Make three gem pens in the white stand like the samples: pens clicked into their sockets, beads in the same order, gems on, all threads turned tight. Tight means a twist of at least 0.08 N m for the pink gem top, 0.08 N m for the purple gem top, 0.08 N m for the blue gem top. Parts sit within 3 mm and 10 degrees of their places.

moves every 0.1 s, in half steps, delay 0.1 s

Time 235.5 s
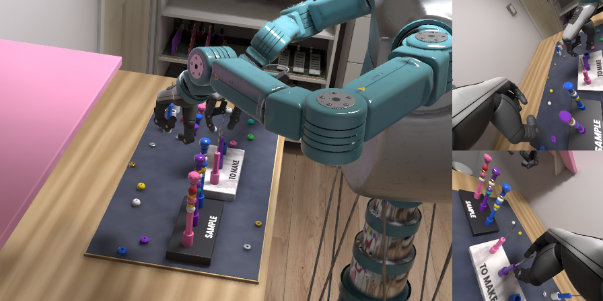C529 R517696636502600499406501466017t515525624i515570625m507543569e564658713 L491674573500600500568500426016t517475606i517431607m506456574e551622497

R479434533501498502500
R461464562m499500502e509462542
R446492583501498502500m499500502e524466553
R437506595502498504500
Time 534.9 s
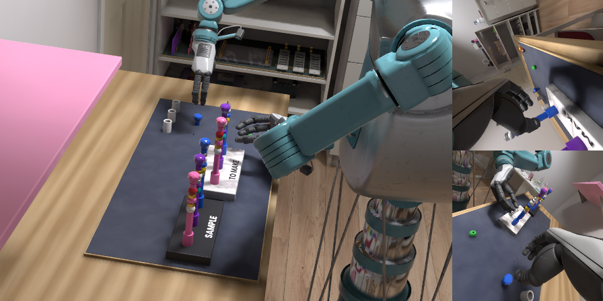C529 R505709693500600500489500401034t515522624i522571625m504572626e567632731 L530711651408538512488500401028t515475625i521432625m504431625e543668559

R497538514501482502500
R499524507503492501500
hold
hold
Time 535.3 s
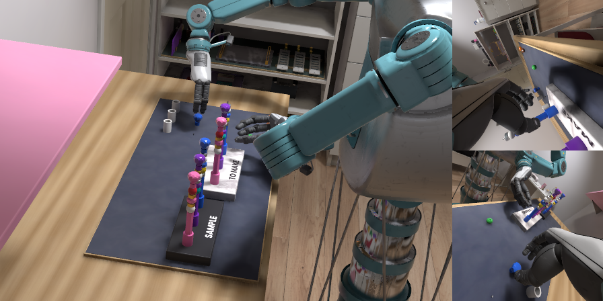C529 R504716697500600500504500400034t515522624i522571625m504572626e562638725 L530711651408538512488500401028t515475625i521432625m504431625e543668559

R500500500500500500500
hold
hold
R498516501 L486504502
R498532501 L473508503
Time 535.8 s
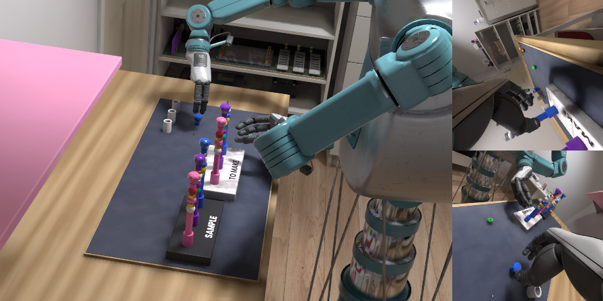C529 R504716697500600500505500400034t515522624i522571625m504572626e562638725 L530711651408538512488500401028t515475625i521432625m504431625e543668559

R500538500e491516482 L467508505
R500530500 L469506504
R498516501 L473502503
R500506500 L477500501
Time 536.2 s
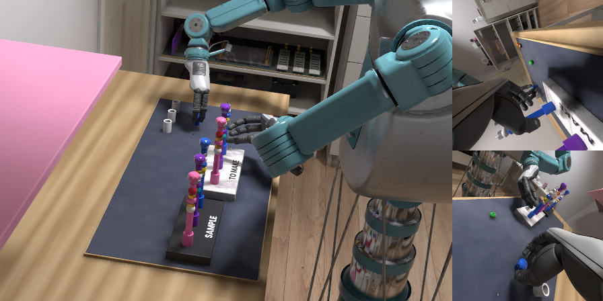C529 R504723697500600500504500400034t515522624i522571625m504572626e560641722 L524712652408537511488500401028t515475625i521432625m504431625e542666559

L486500502
L494500500
hold
hold
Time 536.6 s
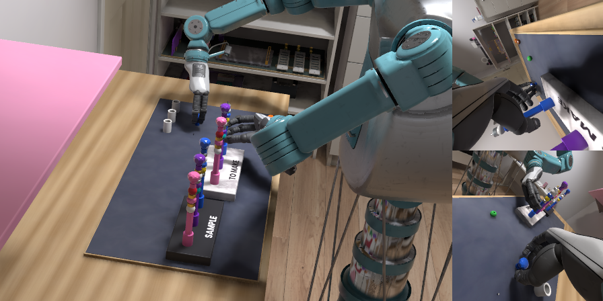C529 R504723697500600500505500400034t515522624i522571625m504572626e560641721 L521712652408538512488500401028t515475625i521432625m504431625e541666558

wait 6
R502500499
hold
hold
hold
Rt500505500i500495500m500494500 Lt500494500i500504500m500505500
hold
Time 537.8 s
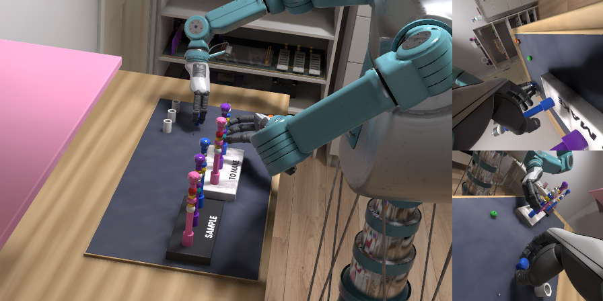C529 R504723697500600500505500400034t515522624i522571626m504572626e560641722 L521712652408538512488500401028t515475625i521432625m504431625e541666558

Rt500505500i500494500m500494500 Li500504500m500505500
Rt500505500i500494500m500494500 Lt500495500i500504500m500505500
Rt500505500i500494500m500494500 Lt500495500i500504500m500505500
Rt500505500i500494500m500494500 Lt500495500i500504500m500505500
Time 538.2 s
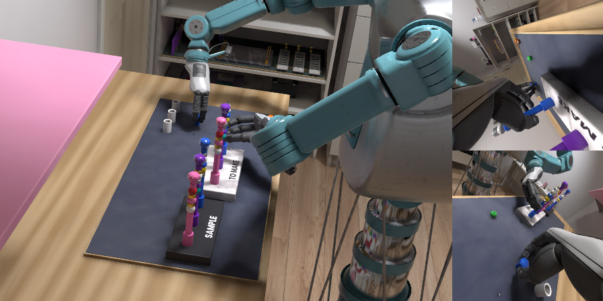C529 R504723697500600500505500400020t515528625i522564626m504564626e560641721 L521712652408538512488500401015t515468625i521437625m504438625e541666558

Rt500499500i500499500m500494500 Lt500495500i500505500m500505500
Rt500504499i499497499m500498499 Lt500495500i500505500m500506500
Rt501508497i499495498 Lt500500499i500505500m500500499
Rt501508498i499496499 Lt500491497i499504498m500503498
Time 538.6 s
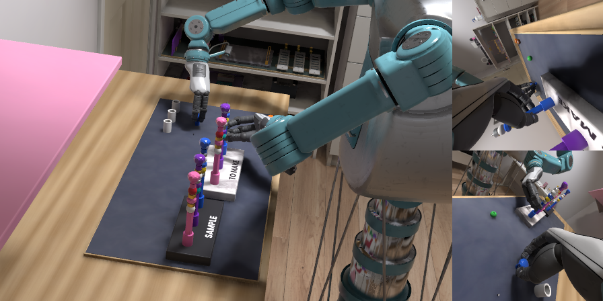C529 R504723697500600500505500400018t515528625i521562626m504560626e560641721 L521712652408538512488500401008t515466625i521442626m504442626e541666558

Rt500506499i500497499 Lt502477491i499511495m501507496
Lt504465484i498519491m501511495
Rt500505499m501498499 Lt505465482i499521490m501512494
Li500522490m500513494
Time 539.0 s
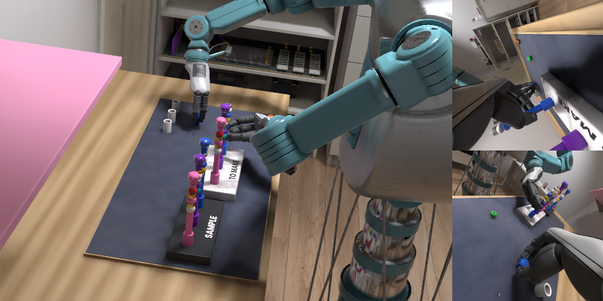C529 R504723697500600500505500400017t515529625i521562626m503561626e560641721 L521712652408538511488500401005t515463624i518442625m504442625e541666558

Li503522490
hold
Rt501506498
R500498500
